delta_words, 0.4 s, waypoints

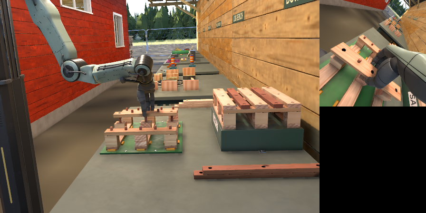R -88 334 1371, 1 100 1, 0 -1 100, 44, tips 19 24 149, 27 87 150, 5 86 150, -17 85 146. Base. Camera 459, -1 22 97, 100 5 0

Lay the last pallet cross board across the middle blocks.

R down 16 tipaway 0 close 15t501536489i500478495m500489497r501495499 B500500500
